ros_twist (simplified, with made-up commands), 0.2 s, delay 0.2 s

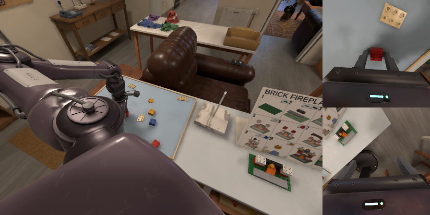R 471 -302 353, 3 -2 -100, -10 -100 1, 110. L 201 556 27, 0 0 -100, -55 -83 0, 45. Base. Head 54 50. Camera 98 63 635, 37 51 -77, 81 -59 0

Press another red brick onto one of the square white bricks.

right_twist: {linear: {x: 0.000, y: 0.000, z: 0.000}, angular: {x: 0.00, y: 0.00, z: 0.00}}
right_gripper: {position: 0.110}
left_twist: {linear: {x: -0.004, y: 0.002, z: 0.000}, angular: {x: 0.00, y: 0.00, z: 0.00}}
left_gripper: {position: 0.021}
cmd_vel: {linear: {x: 0.000, y: 0.000}, angular: {z: 0.00}}
head: {pan: 0.00, tilt: 0.00}
